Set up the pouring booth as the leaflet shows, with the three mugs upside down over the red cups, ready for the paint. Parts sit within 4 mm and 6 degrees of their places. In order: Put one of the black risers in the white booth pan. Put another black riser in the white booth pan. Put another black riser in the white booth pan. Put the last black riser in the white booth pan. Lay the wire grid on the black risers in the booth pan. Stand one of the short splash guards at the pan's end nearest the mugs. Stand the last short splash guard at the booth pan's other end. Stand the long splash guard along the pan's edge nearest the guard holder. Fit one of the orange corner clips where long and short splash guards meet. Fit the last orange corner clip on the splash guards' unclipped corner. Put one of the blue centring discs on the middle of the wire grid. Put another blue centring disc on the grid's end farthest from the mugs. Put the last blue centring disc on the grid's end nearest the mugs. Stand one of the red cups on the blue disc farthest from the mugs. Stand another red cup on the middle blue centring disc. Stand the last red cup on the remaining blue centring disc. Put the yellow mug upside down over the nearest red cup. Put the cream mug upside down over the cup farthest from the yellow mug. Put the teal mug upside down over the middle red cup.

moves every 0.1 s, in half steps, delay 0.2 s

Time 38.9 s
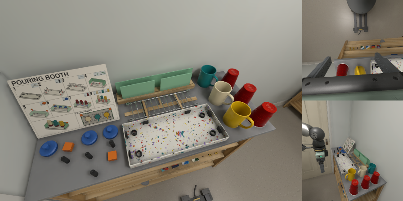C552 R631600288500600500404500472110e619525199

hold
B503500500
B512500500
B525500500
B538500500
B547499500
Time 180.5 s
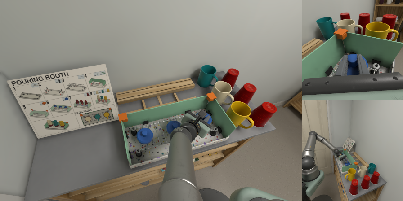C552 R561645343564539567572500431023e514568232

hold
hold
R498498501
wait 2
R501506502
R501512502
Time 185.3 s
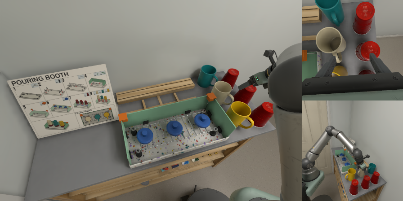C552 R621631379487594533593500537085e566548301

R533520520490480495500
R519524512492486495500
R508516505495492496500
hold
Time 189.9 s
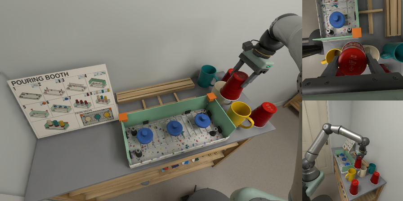C552 R590613367477597492467500594067e570538288

R453498477500462500500
R453498477498462501500
R453498477498464501500
R453498477500464500500
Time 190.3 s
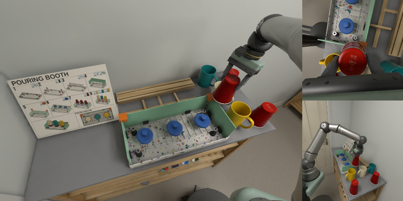C552 R579613361480597486441499580067e568536284

R455498476500462500500
R454500479500462500500
R454500479500462500500
R453498477500462500500
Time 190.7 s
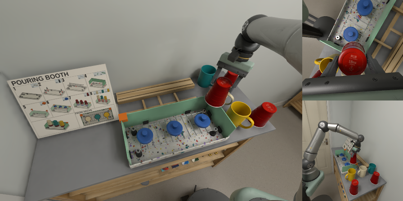C552 R569613356485597480420500560067e567535280

R456498478500462500500
R454498479500462500500
R453498477500464500500
R453498477500464500500
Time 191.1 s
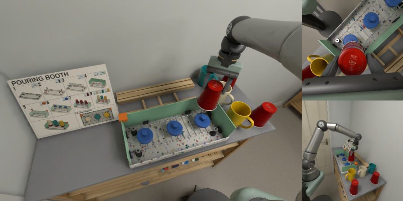C552 R559612351491597477406500535067e565534276

R454498479500462500500
R455498481500462500500e481502488
R454498479500462500500e481502488
R453500477500462500500
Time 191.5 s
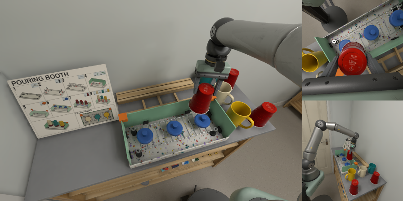C552 R549612347498597476400500506067e562534274

R454500479500464500500
R455498481500464500500
R454498479500462500500
R454498479500462500500
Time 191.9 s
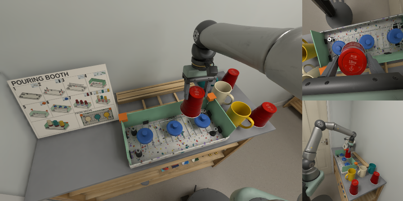C552 R538612342505597476403500478067e560534271

R453498482500462500500
R453500482500462500500
R455500481500464500500
R452498480500464500500
